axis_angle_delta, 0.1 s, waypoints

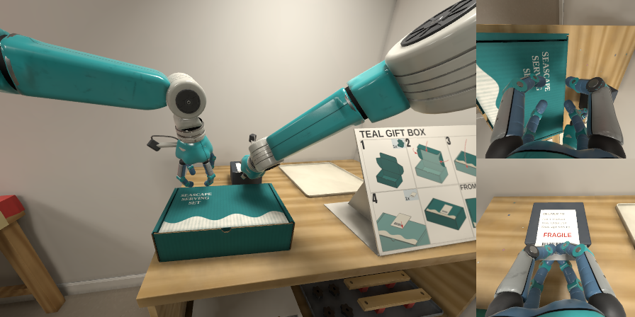R 698 -99 86, 81 6 -58, -37 -71 -60, 2, tips 0 -8 123, 9 0 122, 0 8 123, -8 0 122. L 561 57 139, 32 -1 -95, 68 70 22, 44, tips 0 29 123, 29 0 123, 0 -29 123, -29 0 123. Base. Camera 169 -9 337, 93 -9 -35, -10 -100 0

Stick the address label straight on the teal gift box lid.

right position: -0.1 0.0 0.0; gripper: 0.0; thumb: 0.0 0.6 -0.3; index: -0.8 0.0 -0.5; middle: 0.0 -1.1 -0.6; ring: 0.9 0.0 -0.5
left position: 0.0 0.0 0.0; gripper: 4.5; thumb: 0.0 0.0 0.0; index: 0.0 0.0 0.0; middle: 0.0 0.0 0.0; ring: -0.1 0.0 0.0
base: 0.0 0.0 0.0
